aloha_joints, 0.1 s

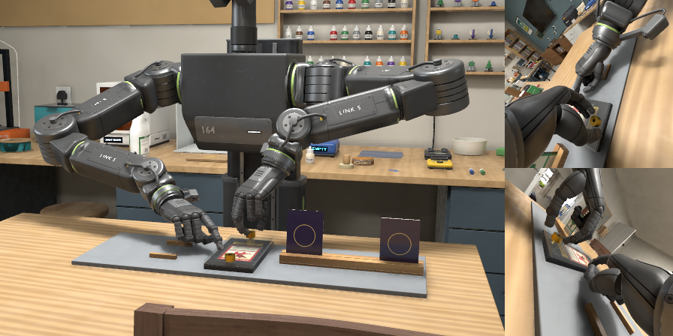R joints 66 30 -95 107 12 -29 60, 484 80 5, 26 37 -89, 52 73 45, 0, tips 28 65 79, 24 92 102, 4 34 54, -8 32 50, -19 31 46. L joints 98 63 -115 135 51 -50 54, 417 155 45, -2 1 -100, -84 54 2, 26, tips 13 -20 104, 19 -59 105, 5 -59 105, -8 -34 56, -18 -33 50. Torso joints 677. Base. Camera 1484 536 354, -93 -33 -17, -34 94 0
[1.705, 1.103, -2.006, 2.351, 0.882, -0.867, 0.939, 0.32, 0.013, -0.020, 0.104, 0.019, -0.059, 0.105, 0.005, -0.059, 0.105, -0.008, -0.034, 0.056, -0.018, -0.033, 0.050, 1.147, 0.531, -1.657, 1.875, 0.217, -0.506, 1.053, 0.00, 0.028, 0.065, 0.079, 0.024, 0.092, 0.102, 0.004, 0.034, 0.054, -0.008, 0.032, 0.050, -0.019, 0.031, 0.046, 0.677, 0.000, 0.000, 0.000]

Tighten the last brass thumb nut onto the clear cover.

[1.631, 0.948, -1.955, 2.410, 0.678, -1.310, 1.640, 0.32, 0.013, -0.020, 0.104, 0.019, -0.059, 0.105, 0.005, -0.059, 0.105, -0.008, -0.034, 0.055, -0.018, -0.033, 0.050, 1.152, 0.523, -1.672, 1.860, 0.231, -0.510, 1.047, 0.00, 0.027, 0.066, 0.079, 0.022, 0.074, 0.106, 0.004, 0.034, 0.054, -0.008, 0.031, 0.050, -0.019, 0.031, 0.046, 0.678, 0.000, 0.000, 0.000]
